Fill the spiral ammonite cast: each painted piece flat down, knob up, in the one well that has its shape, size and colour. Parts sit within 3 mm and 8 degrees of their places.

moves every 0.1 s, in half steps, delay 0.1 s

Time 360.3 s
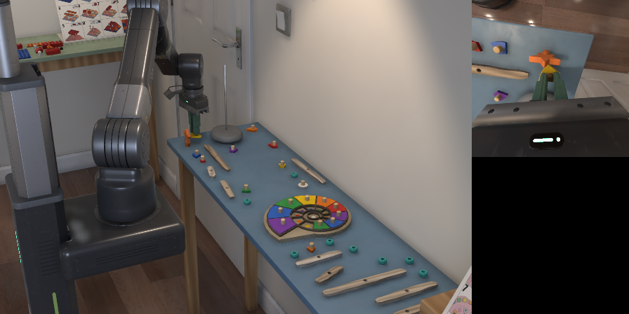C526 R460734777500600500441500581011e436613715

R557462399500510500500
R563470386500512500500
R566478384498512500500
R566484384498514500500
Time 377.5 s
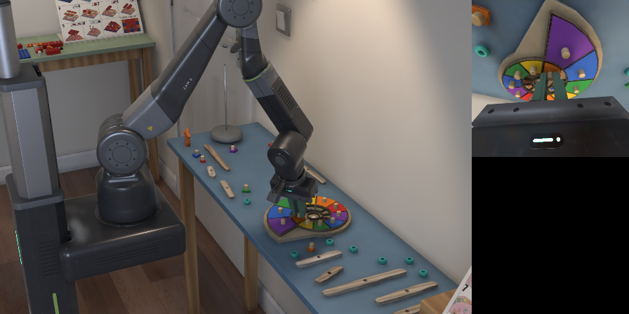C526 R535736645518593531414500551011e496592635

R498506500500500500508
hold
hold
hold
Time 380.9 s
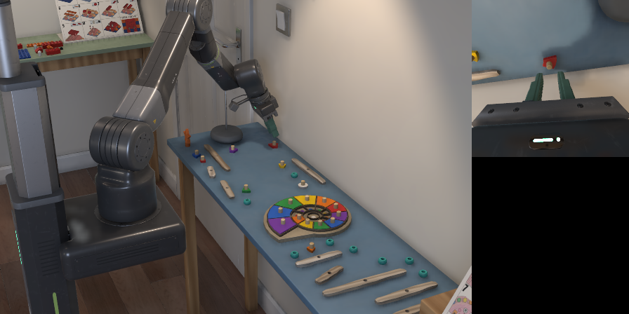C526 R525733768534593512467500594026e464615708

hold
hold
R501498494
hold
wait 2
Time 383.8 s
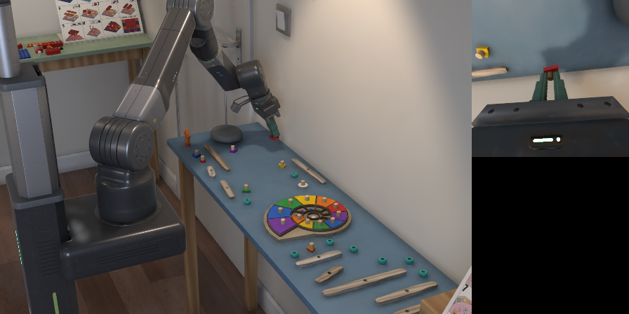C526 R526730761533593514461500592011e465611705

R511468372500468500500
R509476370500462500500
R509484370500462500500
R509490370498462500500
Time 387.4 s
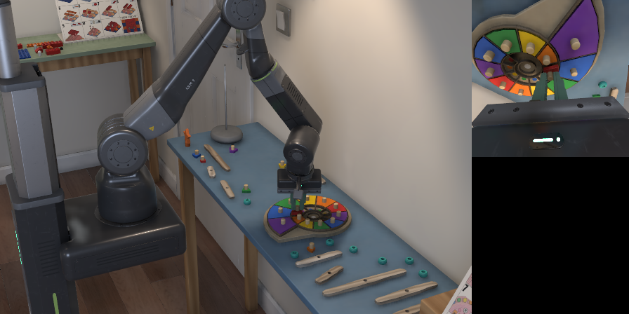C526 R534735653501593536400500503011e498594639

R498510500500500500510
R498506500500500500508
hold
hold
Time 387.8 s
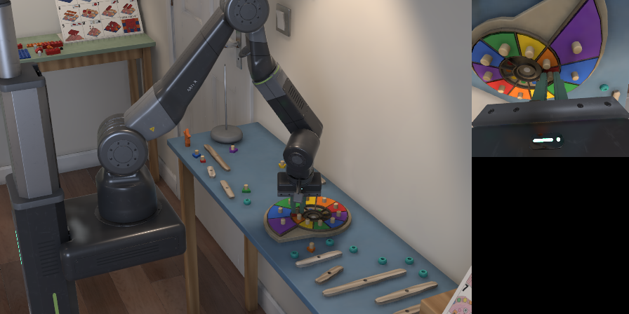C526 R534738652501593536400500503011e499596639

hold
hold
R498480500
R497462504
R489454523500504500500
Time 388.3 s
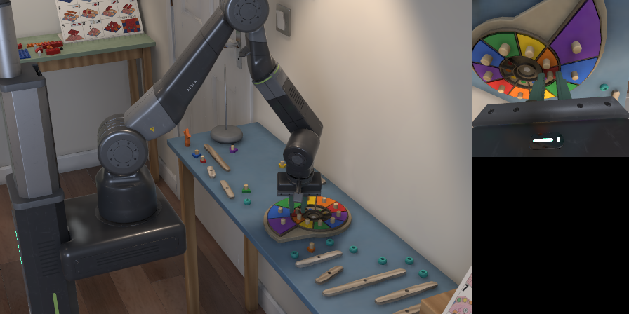C526 R534736652501593536400500503019e498595638

R479456547500510500507
R466464580500516500500
R456472605498520500500
R451480616496524499500
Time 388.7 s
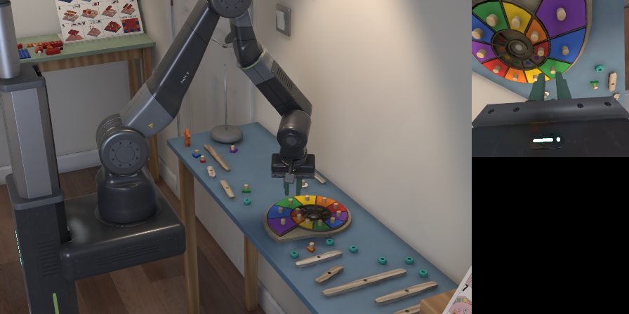C526 R530727663504593536401500510022e488587644

R450484618492528501500
R451490616487530504500
R451494614485530506500
R451498614485532506500
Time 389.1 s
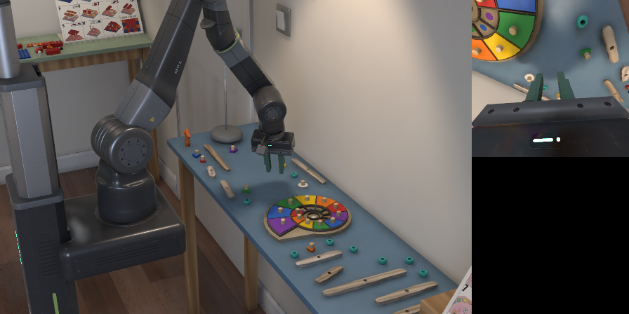C526 R520724688509596528405500530026e475584661

R451498616485532508500
R450500618484532510500
R451506616484532510500
R451508616486532510500
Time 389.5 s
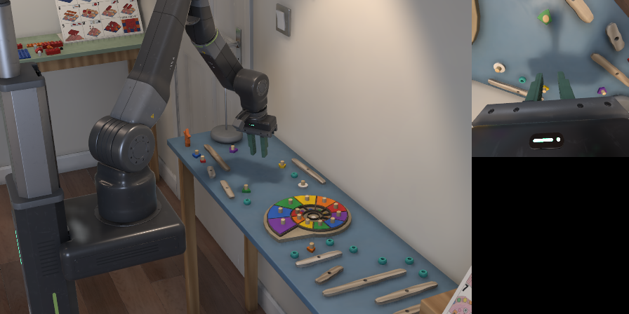C526 R509724714508599513414500551026e464588678

R451510616488532510500
R453516614490532511500
R453520612493532509500
R457522597497526504500
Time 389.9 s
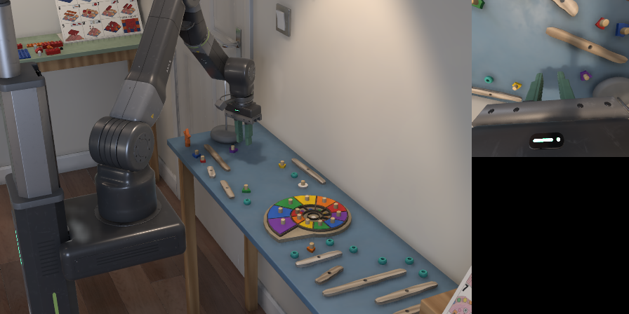C526 R499727740502600501429501570026e458597695

R467524576502520500500
R476522551502516500500
R485518532502512500500
R494510515
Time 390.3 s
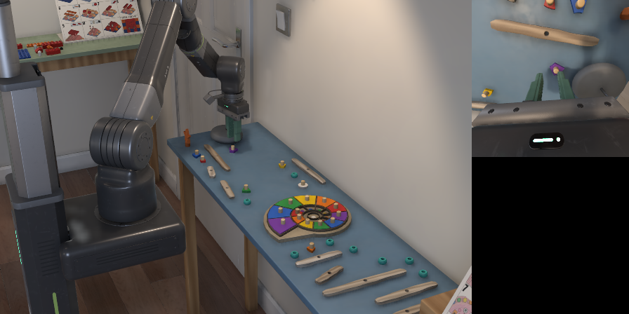C526 R491732758501600499442501581026e455607705

hold
hold
hold
hold
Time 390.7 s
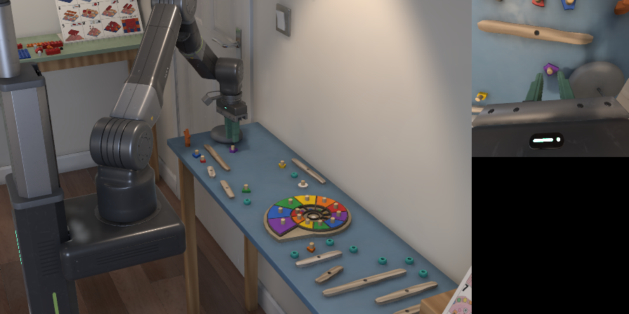C526 R491734760501600500444500583026e454608707

hold
hold
R501498496
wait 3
R500510498
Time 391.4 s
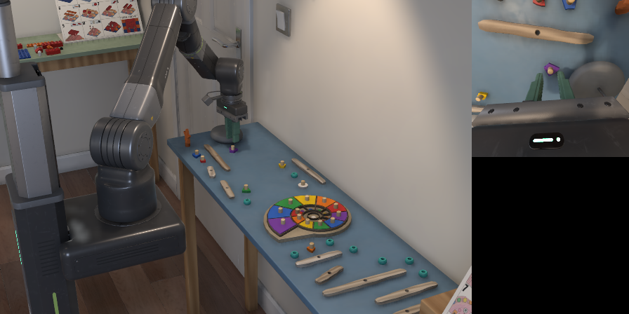C526 R491734760501600500444500583026e455608707

R500522498
R500528498
R500526498
R500518498
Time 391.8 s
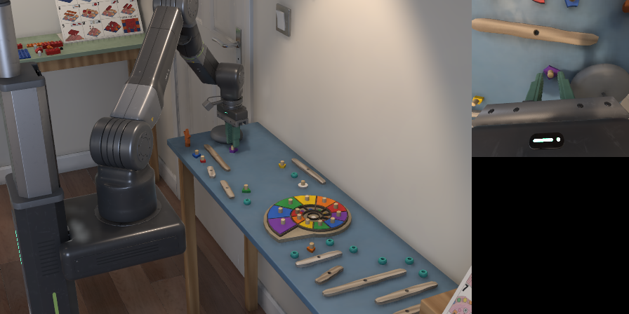C526 R491739760501600500444500583026e455611708

R498510498
R498504498
hold
R500498498500500500474
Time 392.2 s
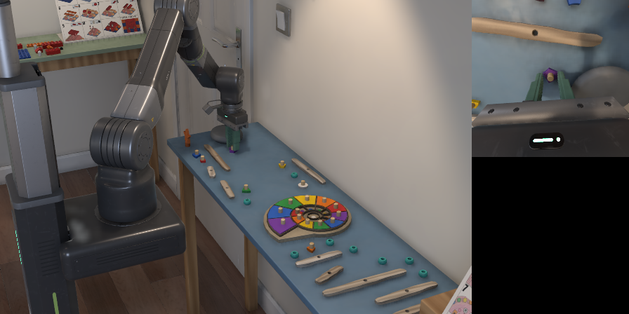C526 R491741760501600500444500583026e456613710

hold
hold
R498498498
hold
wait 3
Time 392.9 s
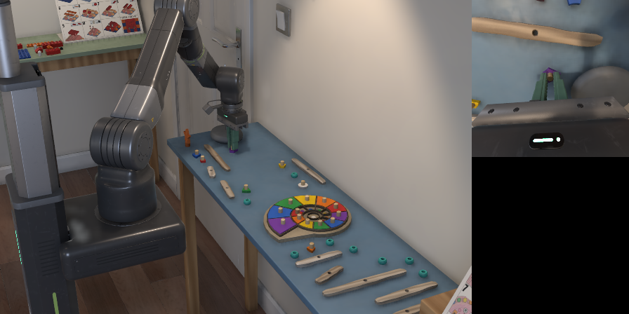C526 R491741760501600500444500583011e456613710

R498482498
R501464496
R507452481500496500500
R518448460500490500500
R531450428500484502500
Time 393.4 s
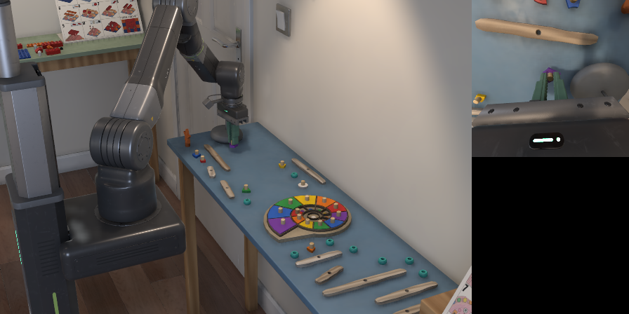C526 R492735759501600500442500582011e455608707

R543456401500478502500
R551468388500472500500
R551476386500468498500
R551484384498466498500
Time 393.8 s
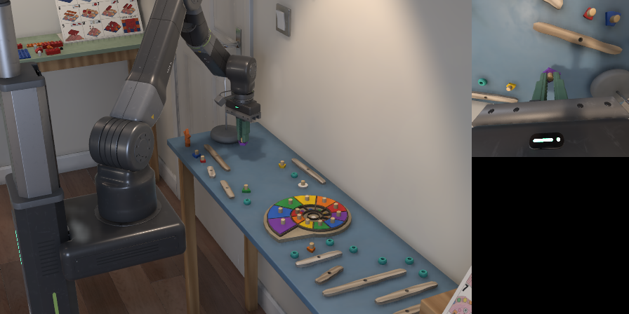C526 R501726739500600501430499571011e460597694

R551488384498464500500
R553492385498464500500
R552496382500466500500
R552498382500466500500
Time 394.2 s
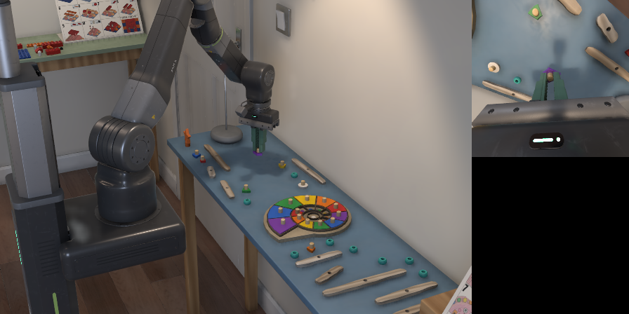C526 R512723714500600500413500550011e467591681

R551502384498466498500
R553506387498464498500
R553508385498464500500
R553514385500466500500
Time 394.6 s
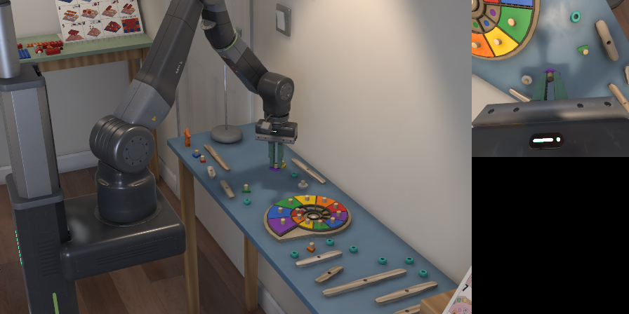C526 R524724689500600500403500526011e476588669

R549520388500466498500
R542522405498470498500
R533522424498476500500
R524522449498484500500
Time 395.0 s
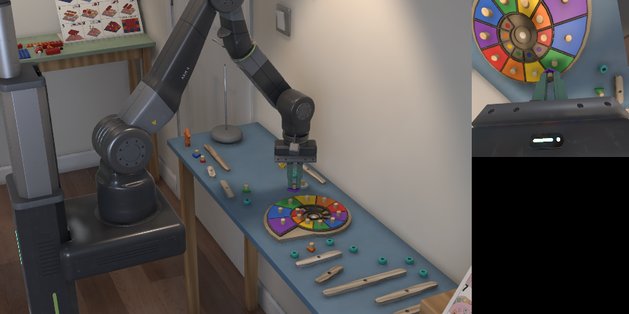C526 R534728666500600501400500501011e486590658

R515518468500490498500
R506510485500494498500
hold
hold
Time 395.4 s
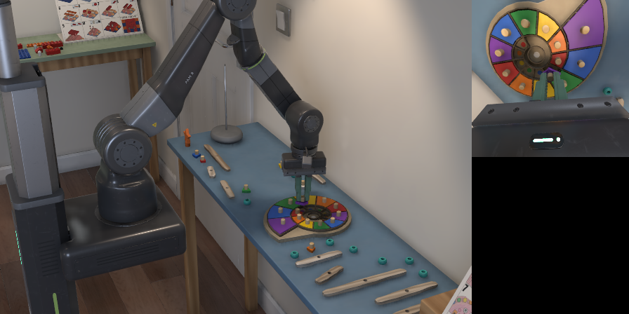C526 R538732658500600501400500492011e492593655

R498498500
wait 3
R498500502
hold
hold
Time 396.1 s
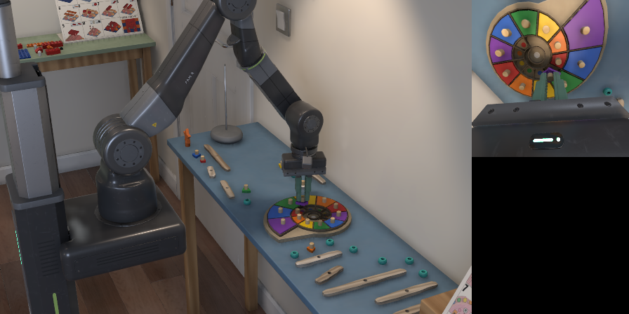C526 R538732658500600501400500492011e492593655

R498498500
hold
R498500500
R498506500
R498510500
R498510500
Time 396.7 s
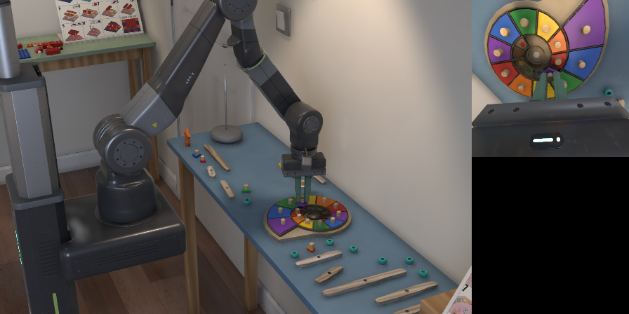C526 R538733658500600501400500492011e492594655

R498510500
R498510500
R498510500
R498510500
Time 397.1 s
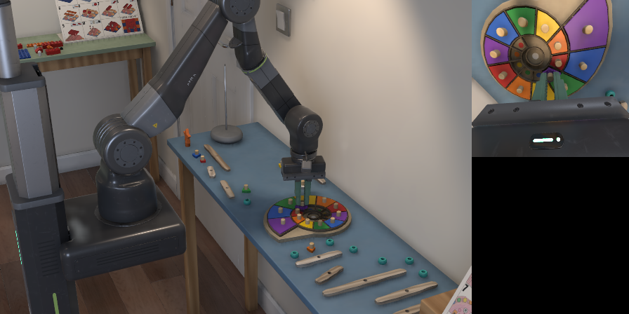C526 R538736658500600501400500492011e494595656

R498510500
R500508500
R500506500500500500510
R498502500500500500508
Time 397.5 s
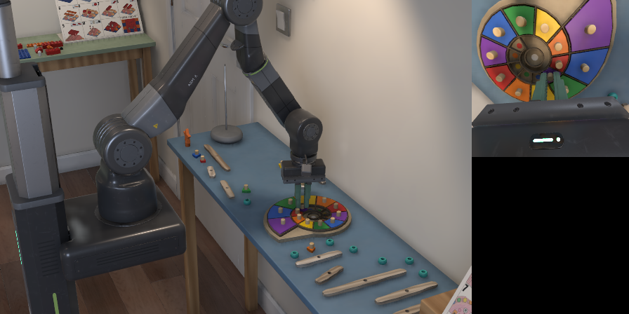C526 R538738658500600500400500492011e495597657

R498500500
hold
hold
hold
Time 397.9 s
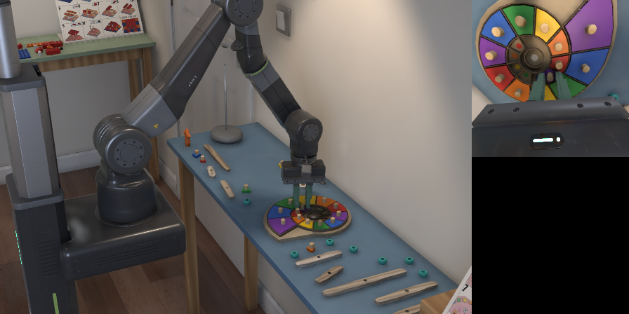C526 R538738658500600500400500492019e495597657

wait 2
R498480498
R496462501
R481454519
R464456541500498500507
R443464570500496500500
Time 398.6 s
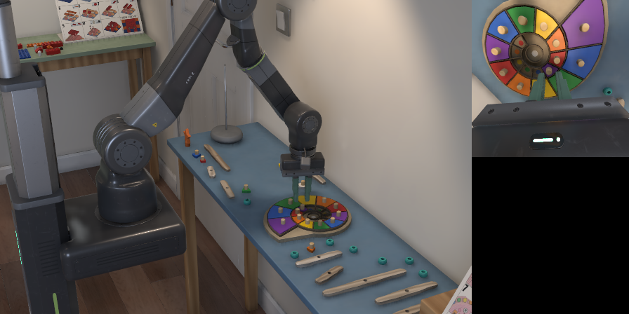C526 R536732660500600501400500492019e490593656

R424472592500494500500
R416480601500492500500
R414486603500492500500
R414490605500490502500
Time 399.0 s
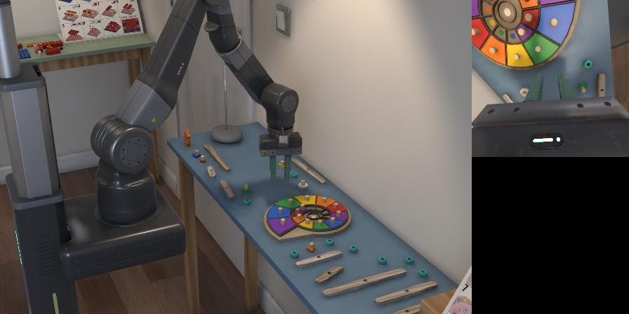C526 R522725678501600500401501487026e477587665

R414494603500490502500
R414496603502492500500
R414500603502492500500
R414502603502490500500
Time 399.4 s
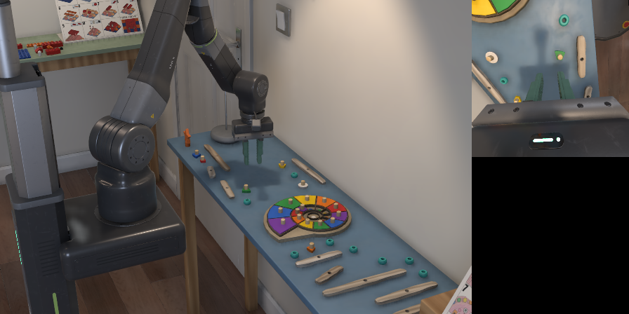C526 R503724701501600499402501481026e463586676

R414506603502490502500
R416508605502490502500
R416512603502490500500
R416516603500492500500
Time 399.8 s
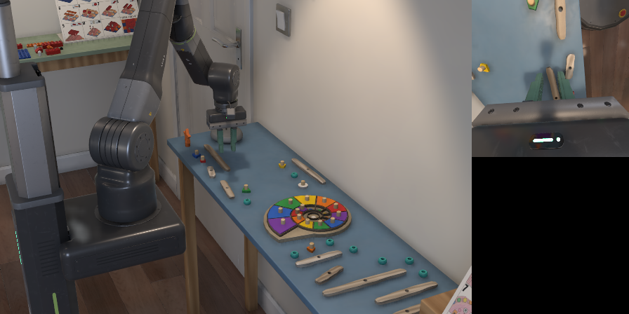C526 R485725724500600500403500474026e451588687

R419520599500492502500
R429524585502492502500
R444524567502494500500
R463522545502496500500
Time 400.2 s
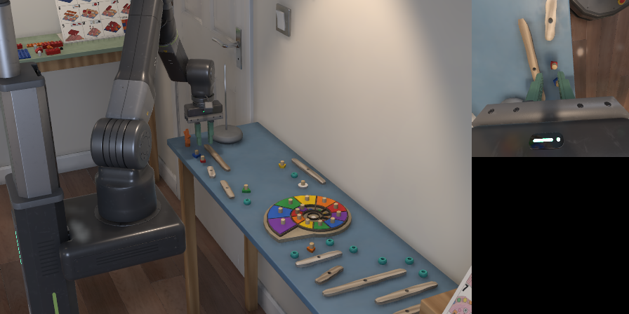C526 R468730745500600499405500468026e441595699

R478518529502496500500
R490508513
R496502501
hold
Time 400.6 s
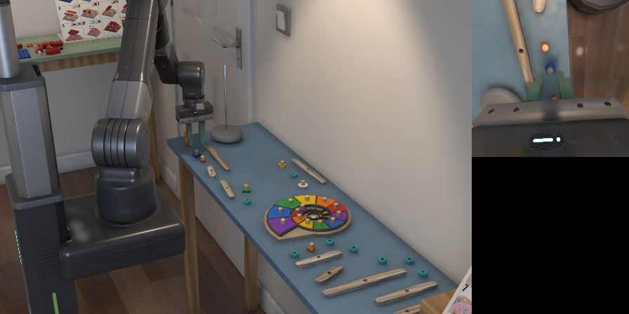C526 R462734753501600500406501465026e438600704

hold
hold
hold
R502498498
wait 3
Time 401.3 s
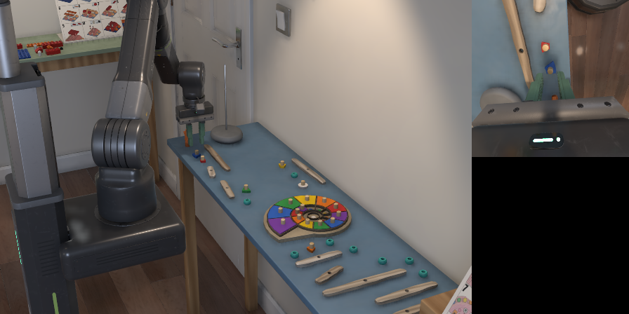C526 R462734753500600500406500465026e438600704

R500512498
R500524498
R500528498
R500526498
R500520498
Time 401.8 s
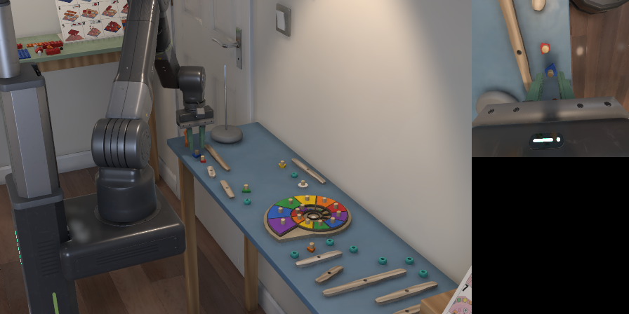C526 R462738753500600500406500465026e438603706

R500512498
hold
hold
R498498498500500500474
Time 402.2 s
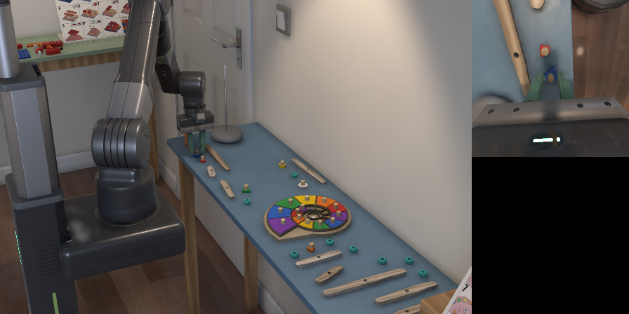C526 R462741753500600500406500465026e439605708

hold
hold
hold
hold
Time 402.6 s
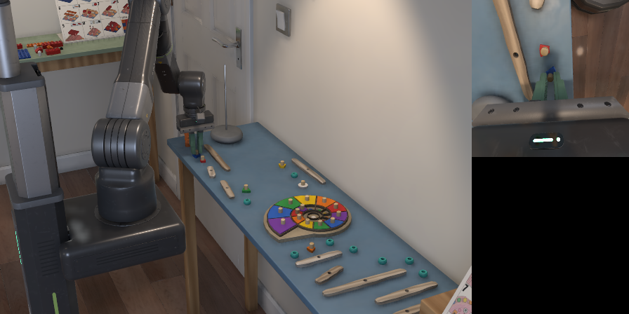C526 R462741752500600500406500465011e439605708

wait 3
R500482498
R503464496500502500500
R513452484500510500500
R527450468500518500500
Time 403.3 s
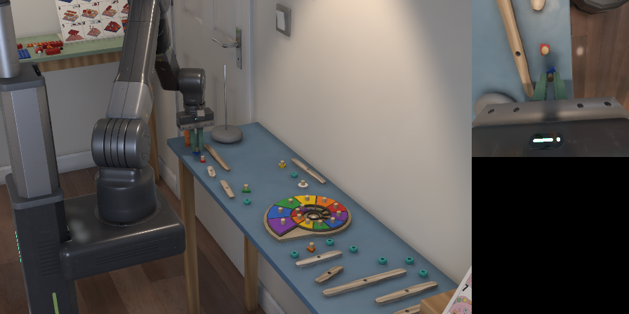C526 R462738752500600500406500466011e438602706

R549454443500528500500
R568460421500538500500
R580468411500548500500
R580478409500556500500
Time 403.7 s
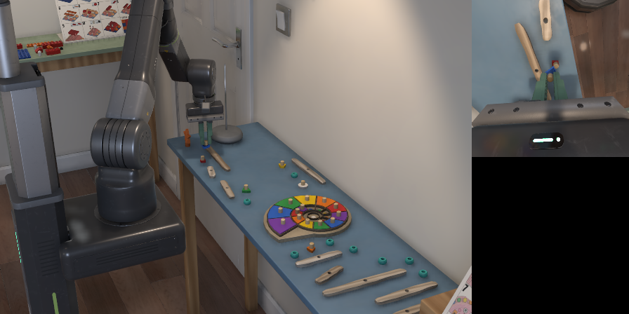C526 R472728741500600500401500486011e444593696

R580484407500560500500
R580488407498562500500
R582490407498560500500
R582494407498560500500
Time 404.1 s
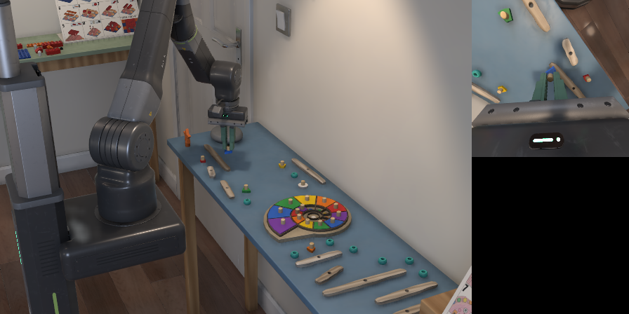C526 R490724721500600500405500530011e455588685

R583496405500562500500
R581500405500560498500
R580502407498560498500
R582504407498560500500
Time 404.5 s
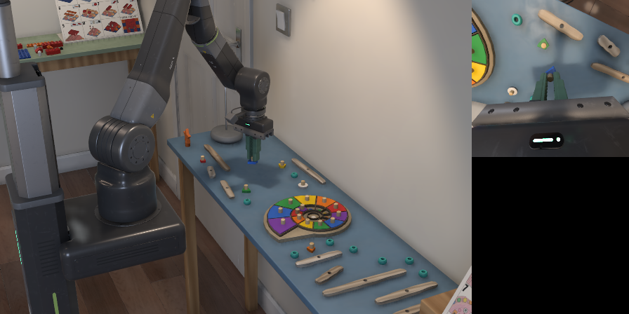C526 R510724698500600501432499574011e469586672

R582508407498560500500
R582510407500560498500
R580514409500560498500
R578518410498560500500
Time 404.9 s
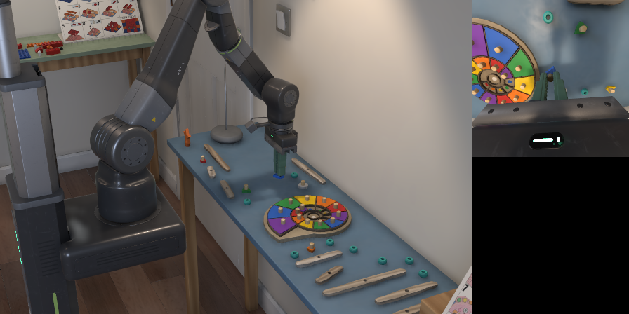C526 R526725680499600501467499594011e479588665

R568522423498552500500
R553522439498542498500
R536520459500528498500
R522516475500518500500
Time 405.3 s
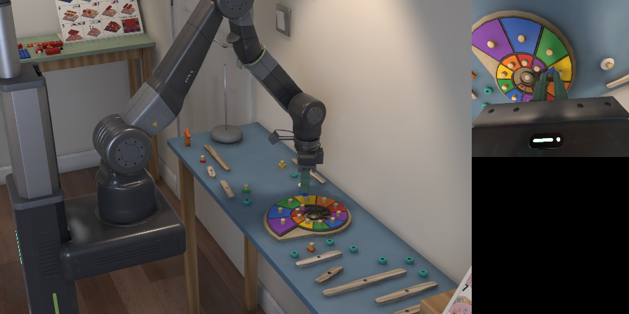C526 R541730663500600500506500600011e491593657

R510508489500510500500
R501502496
hold
hold
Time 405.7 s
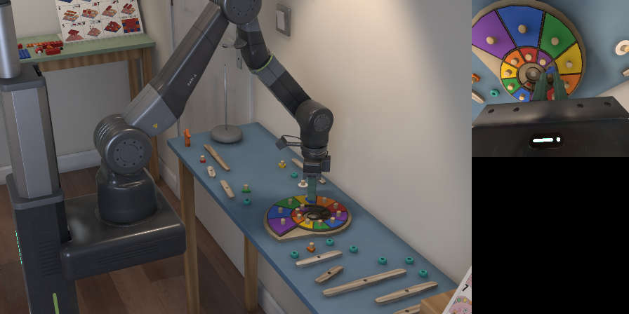C526 R544732660499600500515500599011e494596655

hold
hold
R498498502
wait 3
R498502500
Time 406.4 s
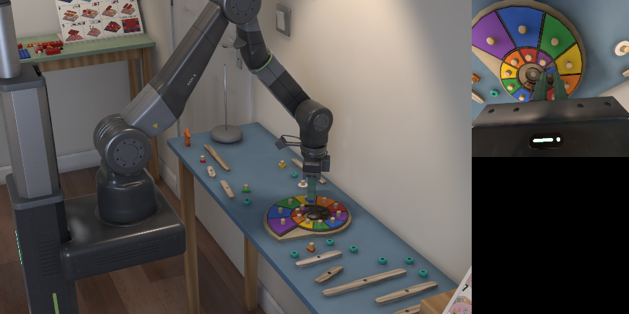C526 R544732660500600500515500599011e494596656

R498506500
R498510500
R498510500
R498510500
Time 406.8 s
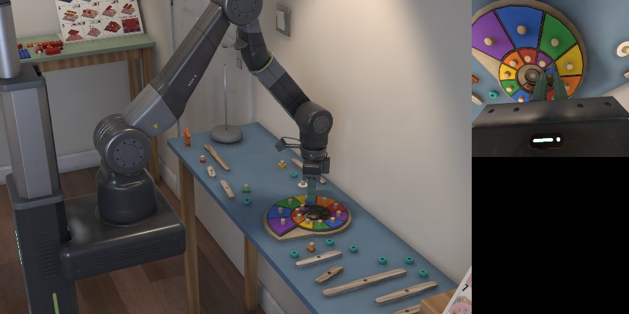C526 R544734660499600500515500599011e495596656

R498510500
R498510500
R498508500
R498508500
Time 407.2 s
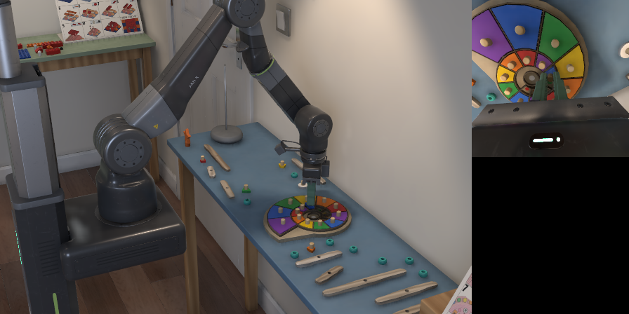C526 R544736660499600500515500599011e496598657

R498510500
R498508500498500500510
R498504500498500500508
hold
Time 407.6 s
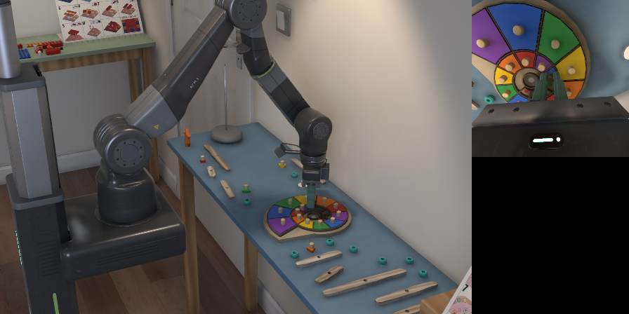C526 R544738660500600499515501599011e498599657

hold
hold
hold
hold
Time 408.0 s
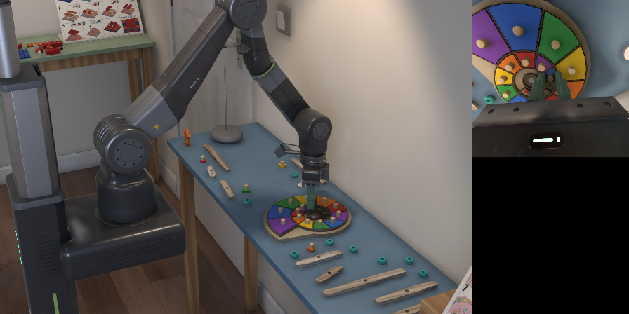C526 R544738660500600499515501599019e498600658

hold
R500480500
R496462501
R480456513502502500500
R459462528502504500507
R436472547500506500500
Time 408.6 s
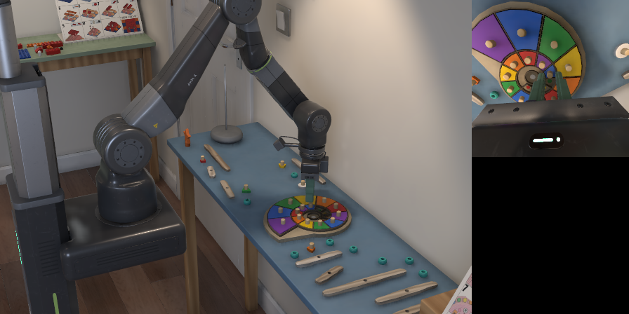C526 R542732661499600500515500599019e493595657

R416480560500506500500
R407490567500508500500
R405498567500510500500
R407504567500512500500
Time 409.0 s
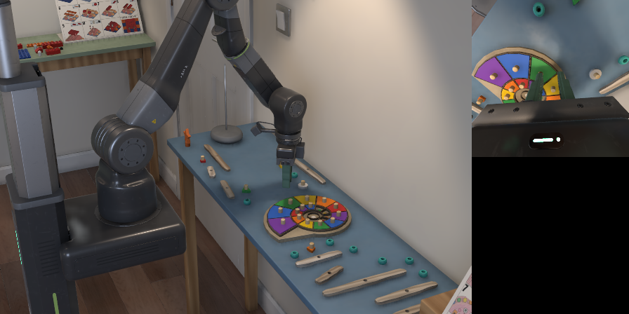C526 R526728674500600500520500598026e481589663

R409510566500512500500
R421516557502510500500
R437518543502508500500
R457518530
